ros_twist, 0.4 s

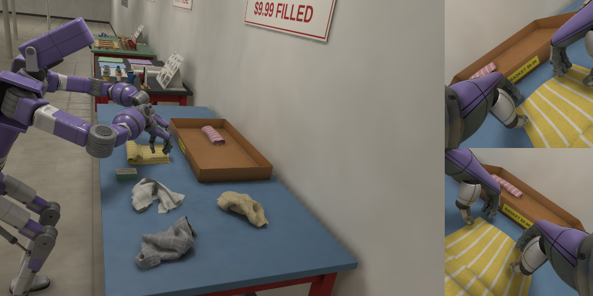R 609 -43 40, -2 10 -100, 99 14 -1, 34, tips 15 22 125, 21 71 126, 4 71 126, -13 72 122. L 635 90 36, -2 -10 -99, -98 19 0, 38, tips 15 -20 124, 21 -73 125, 4 -73 126, -13 -74 122. Base. Camera 329 -1541 694, 34 86 -37, 94 -32 12

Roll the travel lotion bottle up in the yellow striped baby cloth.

right_twist: {linear: {x: 0.034, y: -0.048, z: -0.018}, angular: {x: -0.04, y: -0.01, z: -0.03}}
right_gripper: {position: 0.038}
right_thumb: {thumb_x: -0.001, thumb_y: -0.006, thumb_z: 0.000}
right_index: {index_x: 0.000, index_y: 0.000, index_z: 0.000}
right_middle: {middle_x: 0.000, middle_y: 0.003, middle_z: 0.000}
right_ring: {ring_x: 0.000, ring_y: 0.000, ring_z: 0.000}
left_twist: {linear: {x: 0.001, y: -0.006, z: -0.011}, angular: {x: 0.06, y: -0.02, z: 0.02}}
left_gripper: {position: 0.038}
left_thumb: {thumb_x: 0.000, thumb_y: 0.000, thumb_z: 0.000}
left_index: {index_x: 0.000, index_y: 0.000, index_z: 0.000}
left_middle: {middle_x: 0.000, middle_y: 0.000, middle_z: 0.000}
left_ring: {ring_x: 0.000, ring_y: 0.000, ring_z: 0.000}
cmd_vel: {linear: {x: 0.000, y: 0.000}, angular: {z: 0.000}}
